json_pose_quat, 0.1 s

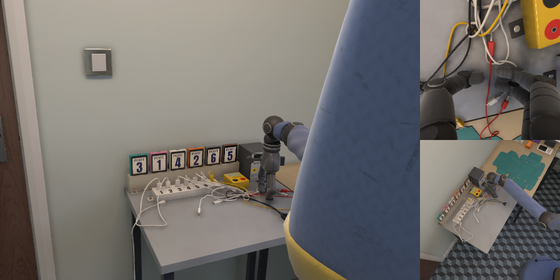R 738 -643 4, 0 1 -100, 73 -69 0, 18, tips 0 -21 158, 15 20 160, -15 19 160. Base. Camera 48 349 602, 67 -67 -31, -70 -72 4
{"arm": {"position": [0.738, -0.643, 0.004], "rotation": [0.003, -0.918, -0.396, -0.002], "gripper": 0.018, "thumb": [0.000, -0.021, 0.158], "index": [0.015, 0.020, 0.160], "middle": [-0.015, 0.019, 0.160]}, "base": [0.000, 0.000, 0.000]}

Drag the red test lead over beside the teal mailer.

{"arm": {"position": [0.738, -0.643, 0.002], "rotation": [0.004, -0.917, -0.398, 0.000], "index": [0.015, 0.019, 0.160]}}
